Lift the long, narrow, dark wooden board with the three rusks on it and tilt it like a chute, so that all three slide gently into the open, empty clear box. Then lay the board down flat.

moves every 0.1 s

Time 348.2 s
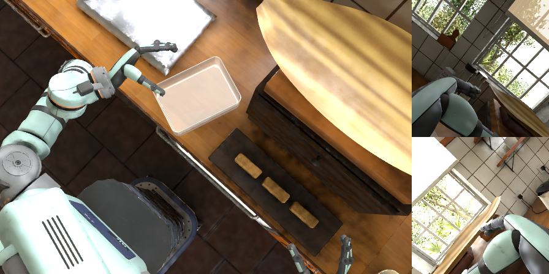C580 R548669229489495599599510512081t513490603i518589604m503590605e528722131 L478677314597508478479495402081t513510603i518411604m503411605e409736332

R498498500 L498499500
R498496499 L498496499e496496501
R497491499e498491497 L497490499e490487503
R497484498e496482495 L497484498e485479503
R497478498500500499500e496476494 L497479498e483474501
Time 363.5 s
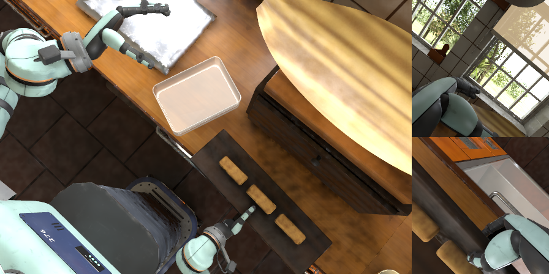C580 R528749245573482566517598509013t513528604i517553605m503553606e495734145 L478640314597508479479495402081t513510603i518411604m503411605e393692331

R484479530498510496500
R484483532498510496500
R483487532498510497500
R483490529498509497500
R486493525498507497500
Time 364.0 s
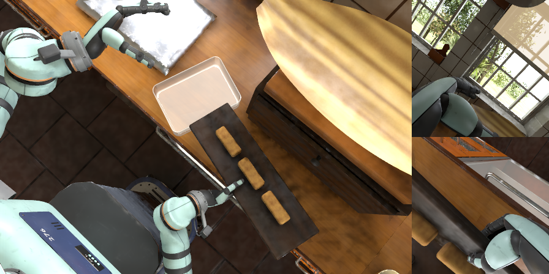C580 R520742262583481552523597499013t511528604i517553605m503554606e481745172 L478640315597508479479495402081t513510603i518411604m503411605e393691331

R490495519498505498500
R493496512499503499500
R496497505
hold
hold
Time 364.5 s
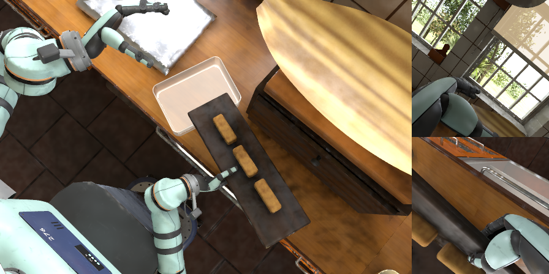C580 R517742269586481548524597495013t511528604i517553605m503554606e477746182 L478640315597508479479495402081t513510603i518411604m503411605e393691331

R500498498t504523490
hold
hold
R499499500499501498500
R498501500497502496500
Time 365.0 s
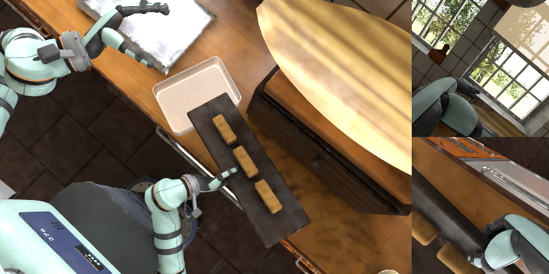C580 R517742269586481548525597494013t512528604i517553605m503554605e476746182 L478640315597508479479495402081t513510603i518411604m503411605e393692331

R498501500495501496500
R498500501494501496500
R498498501494501495500
R499497501494501495500
R499496500494500496500
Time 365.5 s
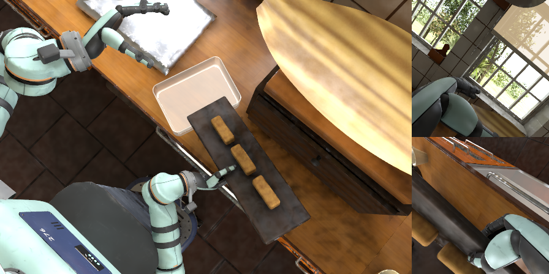C580 R516743270585480548532593482013t512528604i517553605m503554605e476745185 L478640315597508479479495402081t513510603i518411604m503411605e393692331

R499495500495500497500
R499494500496500497500
R499494500497500497500
R498493500497500498500
R498493501498500498500
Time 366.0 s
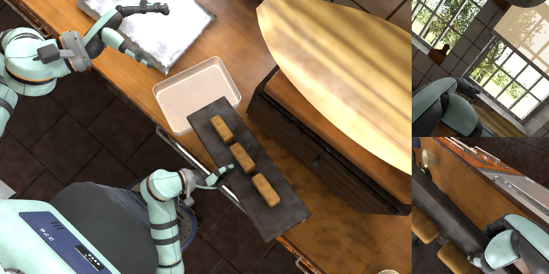C580 R515741270584480550536590475013t513528604i517553605m503553605e475745187 L478640315597508479479495402081t513510603i518411604m503411605e393692331

R499493501498500498500
R499493500498500498500
R499493500498500498500
R499493501498500498500
R499494501498500498500
